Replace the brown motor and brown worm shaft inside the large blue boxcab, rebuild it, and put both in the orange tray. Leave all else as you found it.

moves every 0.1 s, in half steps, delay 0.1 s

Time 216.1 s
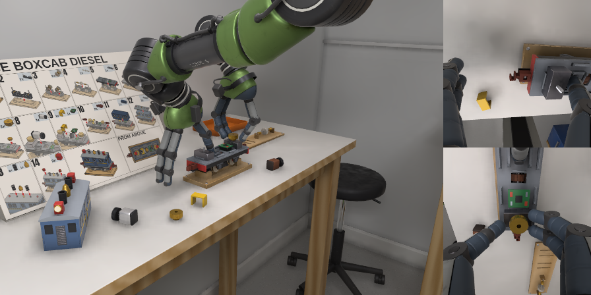C519 R505568472496600504422495562029t500476645i512522646m488522647e569480453 L481576442509599511563486577126t500575646i512426647m488426647e527492372

R500500496498642500500
R500498498498644500500
R498500498498644502500
R498500500500644502500
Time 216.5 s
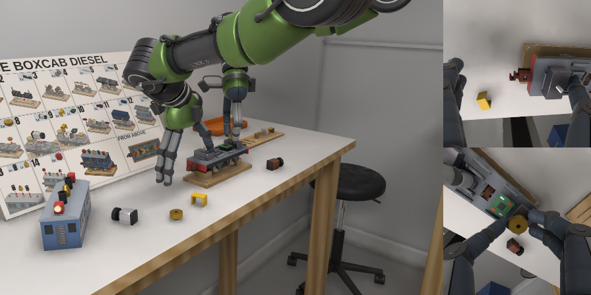C519 R505568472500600505498495600029t500476645i512522646m488522647e579486454 L481576442508599511563486577126t500575646i512426647m488426647e527492372

R498500500500642502500
R496498500500642502500
R498500500500640502500
R500500500500624502500 Lt500488505
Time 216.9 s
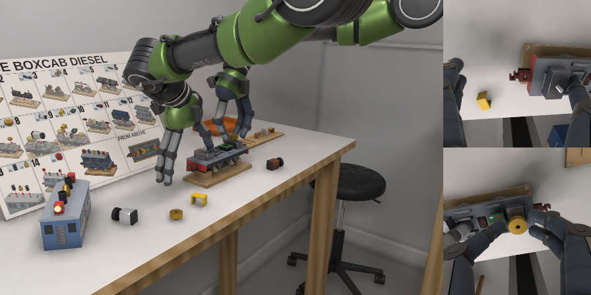C519 R504568472504600503576495564029t500476645i512522646m488522647e592493449 L481576442508599511563486577126t500575646i512426647m488426647e527492372

R502500502500602502500 Lt500488504
R502500502500564502500
R500500500500532502500 Lt500488504
hold
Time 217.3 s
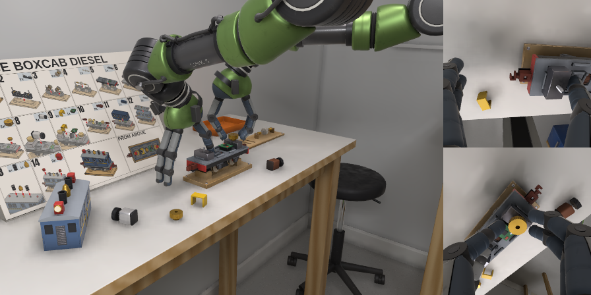C519 R505568472505600500599495515029t500476645i512522646m488522647e599496444 L481576442508599511563486577126t500575646i512426647m488426647e527492372

hold
R502500498
Rt500504500i500496500m500495500
Ri500495500
Rt500504500m500495500
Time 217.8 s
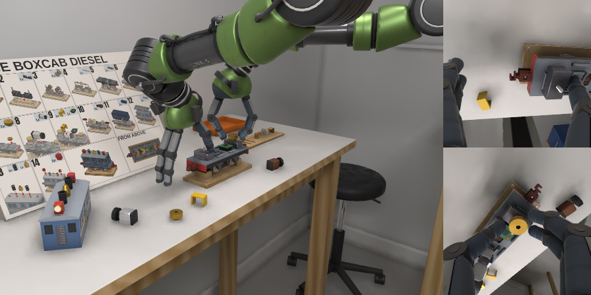C519 R504568472504600500599496511028t500477645i512522646m488522647e599496444 L481576442508599511563486577126t500575645i512426647m488426647e527492372

Rt500504500i500496500m500496500
Rt500508497i500494498m500493498
Rt500503500i500498500m500498500 Lt500489505
Rt500507497i500495498m500494497
Rt500514494i500490496m500488495
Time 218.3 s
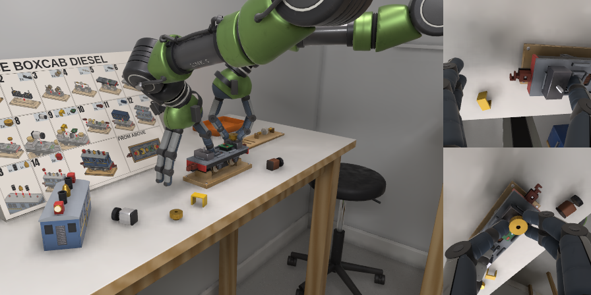C519 R504568472504600500599496511017t500482645i512516646m488516647e599496444 L481576442508599511563486577126t500575646i512426647m488426647e527492372

R502500500500494500500t500518492i500486495m500484494 Lt500488504
R500498498500468500500t500516493i500488496m500486495
R498498496500436500500
R500496496500400500500t500515494i500490496
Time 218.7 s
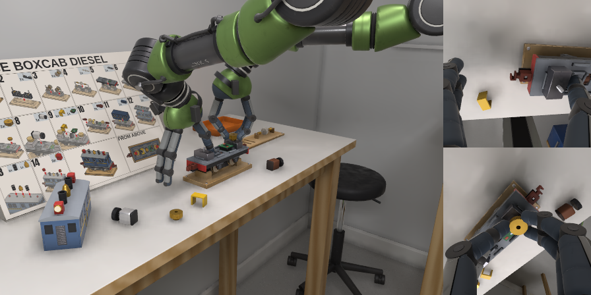C519 R504568472504600501598496522013t500484644i512514645m488515646e599496444 L481576442509599511563486577126t500575646i512426647m488426647e527492372

R502496496500374500500t500514494i500491496m500488495
R502498496500362500500t500513495i500491497
R504498496500358500500i500492497m500489496
R504496498500356500500
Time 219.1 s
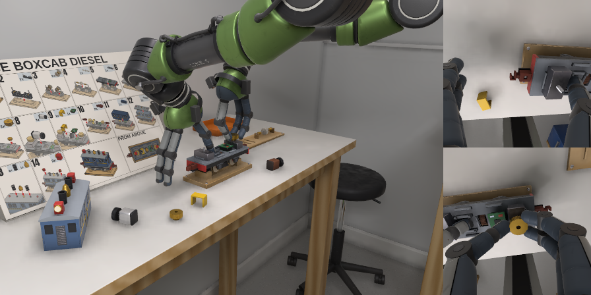C519 R504568472503600505556495583013t500484644i512514646m488515646e592493449 L481576442509599511563486577126t500575646i512426647m488426647e527492372

R506496498498356498500
R506496500498356498500 Lt500488504
R506498500500358498500t500512496
R506498502500358498500
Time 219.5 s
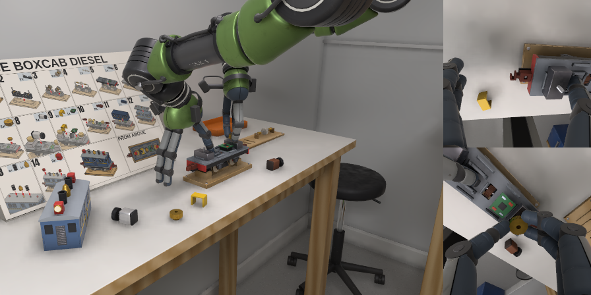C519 R505568471498600505471495596014t500484644i512514646m488515646e579486454 L481576442509599511563486577126t500575645i512426647m488426647e527492372

R504498502500358498500i500492497 Lt500488504
R504498504500358498500m500490496
R504498504500358498500
R504498506502358498500t500509497i500495498m500492497 Lt500488504
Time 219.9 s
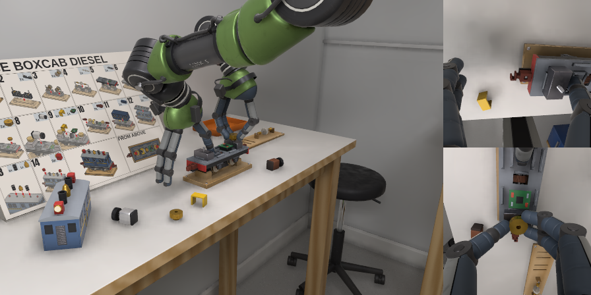C519 R505568472495600502408495539014t500484644i512514646m488515646e569480453 L481576442508599511563486577126t500576645i512426647m488426647e527492372

R502496506502356498500i500494498
R502496506502356498500t500510496i500493497m500491496
R500498504502356498500i500492497
R500498504502358500500
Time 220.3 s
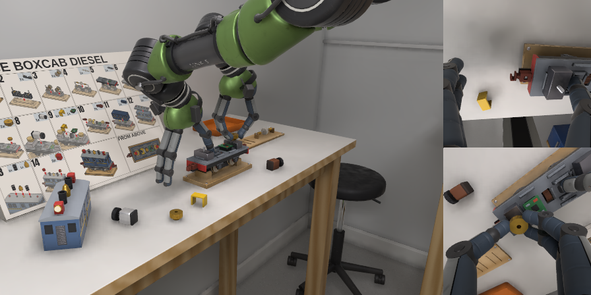C519 R505568472496600497412495453014t500484644i512515646m488515646e571482448 L481576442508599511563486577126t500575645i512426647m488426647e527492372

R498498504502358500500t500511496i500491497m500489496
R498498504502358500500t500512495
R498498502502356500500i500490496m500488496
R496498502502356500500 Lt500488505
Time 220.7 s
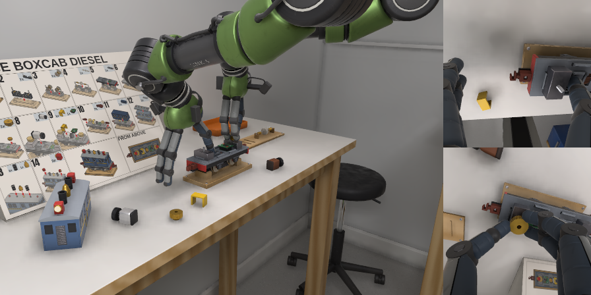C519 R505568473499600495469495405014t500484644i512515646m488515646e583490443 L481576442508599511563486577126t500575645i512426647m488426647e527492372

R496498500502360502500t500511496
R498498498502376502500
R500498498502398502500
R500498498502436502500
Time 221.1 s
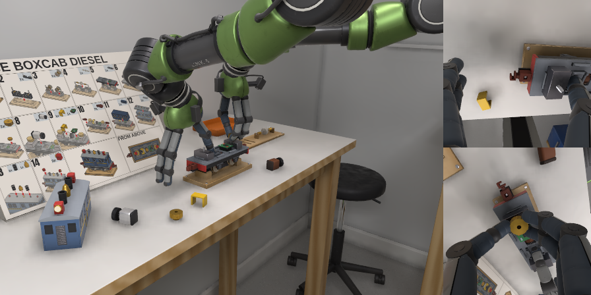C519 R505568473503600496558495419014t500484644i512514645m488515646e595495441 L481576442508599511563486577126t500575646i512426647m488426647e527492372

R500498498500468502500 Lt500488504
hold
Rt500511496i500492497m500489496
hold
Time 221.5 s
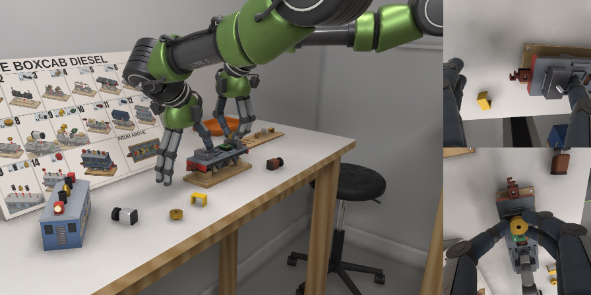C519 R504568473503600497574496433014t500484644i512514645m488515646e598496441 L481576442508599511563486577126t500575646i512426647m488426647e527492372

hold
R502500500500504500500t500507497i500495498m500493497
R502498500500510500500t500502500i500499500m500498500
R500498502500534500500t500499500i500501500m500501500
R500498502500562500500t500498500i500503500m500502500
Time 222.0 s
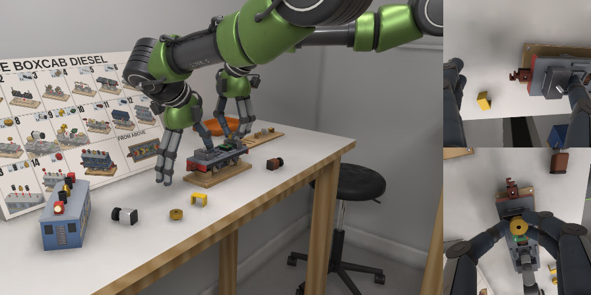C519 R505568473503600497571496430015t500483645i512515646m488516647e598496441 L481576442508599511563486577126t500575646i512426647m488426647e527492372

R500498502500596498500t500497500i500504500m500503500
R502498502500622500500t500496500m500503500 Lt500489504
R504498502500638500500t500497500i500503500
R506500500502642500500t500499500
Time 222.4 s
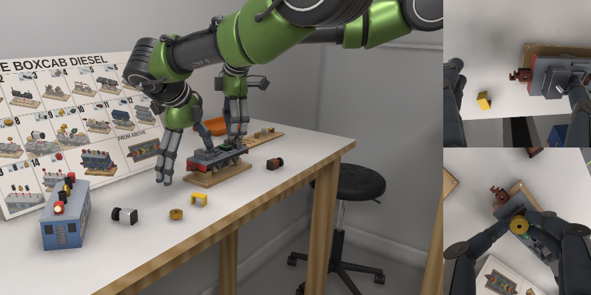C519 R505568473500600495519495402022t500480645i512519646m488520647e592494441 L481576442508599511563486577126t500575646i512426647m488426647e527492372

R506498500502644498500t500499500i500502500m500502499
R506498498500644498500t500498501i500502501m500502500
R504498498500644498500i500502501
R504500498500642498500
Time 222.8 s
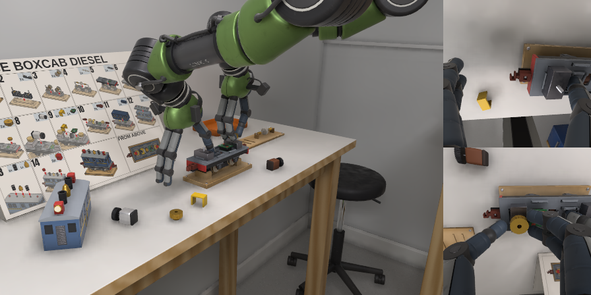C519 R505568473496600497436495423026t500478645i512521646m488521646e579488444 L481576442508599511563486577126t500575646i512426647m488426647e527492372

R504498498500642498500t500499500i500501500
R504498498498642500500
R502498498498642500500i500501500
R502498496498642500500
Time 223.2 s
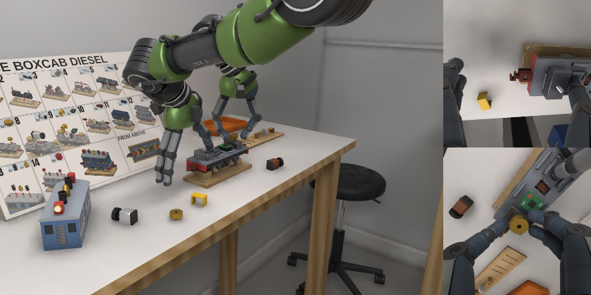C519 R505568472495600501400495500028t500477645i512522647m488522647e569480449 L481576442509599511563486577126t500575646i512426647m488426647e527492372

R502498496498644500500
R500498496500644500500
R500498498498644500500 Lt500489503
R500498498498642500500
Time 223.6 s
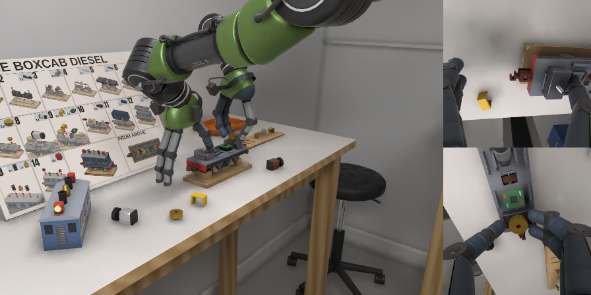C519 R505568472497600505437494578028t500477645i512522647m488522647e571481454 L481576442509599511563486577126t500575646i512426647m488426647e527492372

R500500498498642500500
R498500498498642502500 Lt500489504
R498500498498644502500
R498498498500644502500
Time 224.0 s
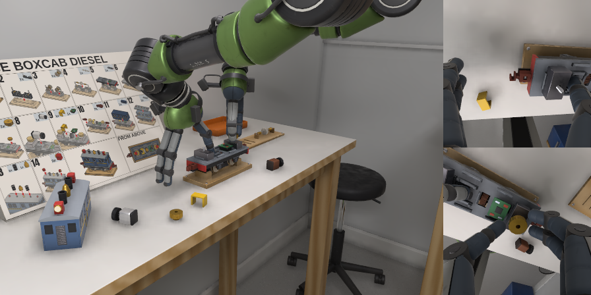C519 R505568472501600505520495598028t500477645i512522647m488522647e582488453 L481576442508599511563486577126t500575645i512426647m488426647e527492372

R498498500500642502500
R498500502500640502500
R500500502500624502500 Lt500489505
R502500502500602502500
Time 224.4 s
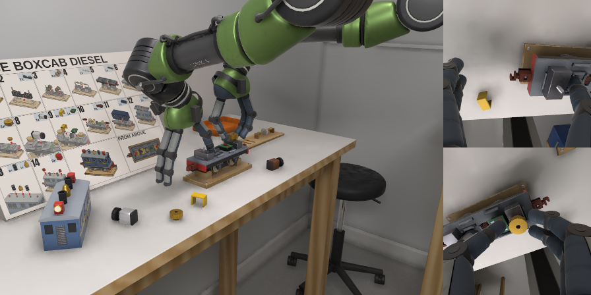C519 R504568472505600502588495547028t500477645i512522647m488522647e595494447 L481576442508599511563486577126t500575645i512426647m488426647e527492372

R502500500500564502500
hold
hold
R500500500502502500500
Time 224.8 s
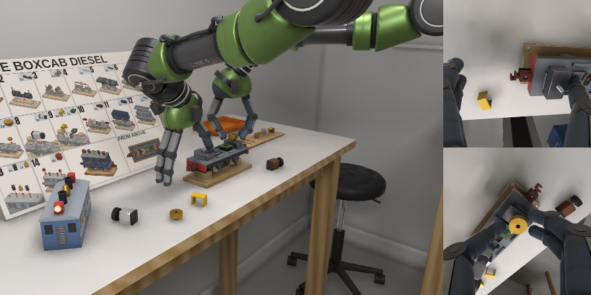C519 R504568472504600500599496512028t500477645i512522647m488522647e599496444 L481576442508599511563486577126t500575646i512426647m488426647e527492372

hold
Lt500488504
hold
Rt500505500i500495500m500495500
hold
Ri500495500m500495500
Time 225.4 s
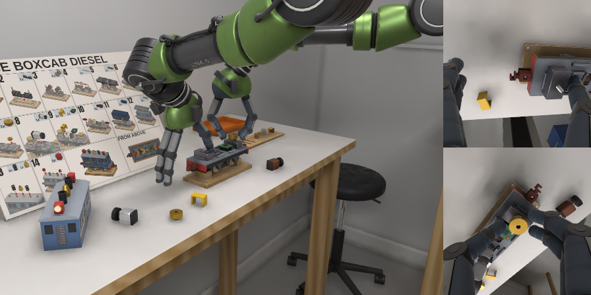C519 R504568472504600501599496511027t500477645i512522647m488522647e599496444 L481576442508599511563486577126t500575646i512426647m488426647e527492372

Rt500504499i500497499m500496499
Rt500514494i500489496m500489496
Rt500519491i500485494m500485494
R502500500500492500500t500518492i500487495
R500498498500466500500m500486495
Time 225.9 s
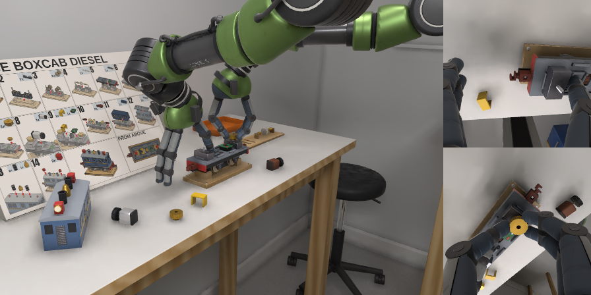C519 R504568472504600501599495512014t500484644i512515645m488515646e599496444 L481576442509599511563486577126t500575646i512426647m488426647e527492372

R500496498500432500500t500511496i500492497m500490496
R500496496500398500500t500513495i500491497m500489496
R502496496500374500500t500511496i500492498m500491497
R504498496498362500500
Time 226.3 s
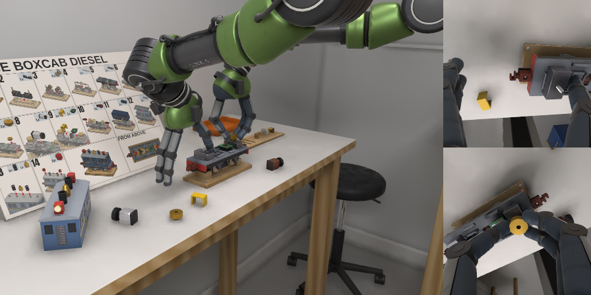C519 R504568472504600503584495553014t500484644i512515645m488515646e596495446 L481576442508599511563486577126t500575646i512426647m488426647e527492372

R504498498498358500500
R506498498498356498500t500513495i500491496m500490496 Lt500489504
R506498498500356498500
R506496500500356498500t500515494i500489495m500488495
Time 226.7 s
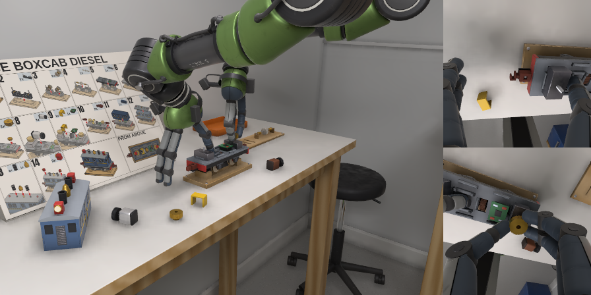C519 R505568472501600505524495597014t500484644i512515646m488515646e585490452 L481576442509599511563486577126t500575646i512426647m488426647e527492372

R506498500500358498500i500489496
R506498502498358498500
R506498502500358498500
R504496504500358498500
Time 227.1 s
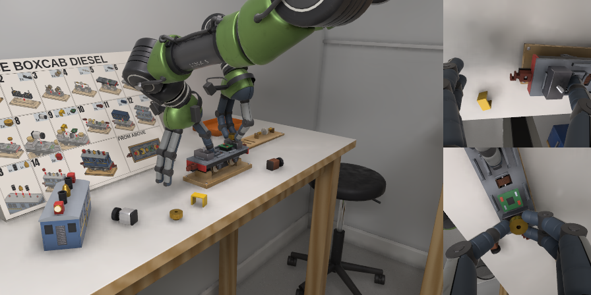C519 R505568472496600504432494573013t500484644i512515645m488515646e573482454 L481576442509599511563486577126t500575645i512426647m488426647e527492372

R504496504500358498500 Lt500489504
R504498506502358498500
R502498506502356498500
R502496504502356498500
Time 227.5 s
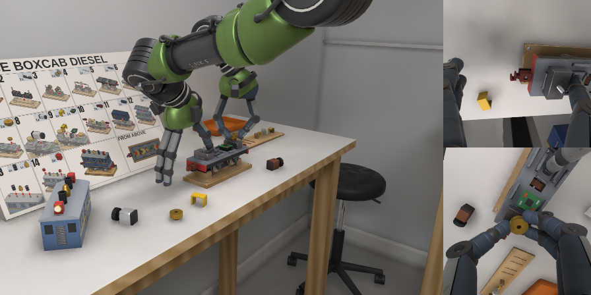C519 R505568472495600499400495494013t500484644i512515646m488515646e568480451 L481576442509599511563486577126t500575645i512426647m488426647e527492372

R500496504502356498500
R500498504502358500500
R498498504502358500500t500513495m500488496
R498496504502358500500
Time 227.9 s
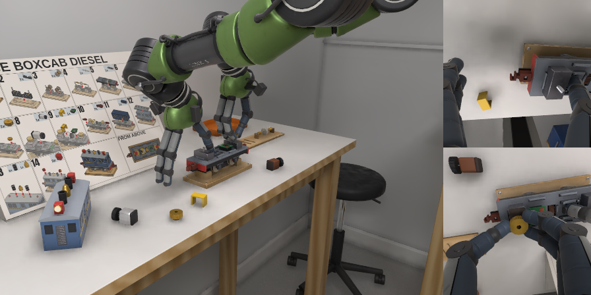C519 R505568473497600496442495419013t500484644i512515646m488515646e576486445 L481576442508599511563486577126t500575645i512426647m488426647e527492372

R498498502502356500500
R496498502502356500500
R498500500502362502500 Lt500488504
R498500498502378502500
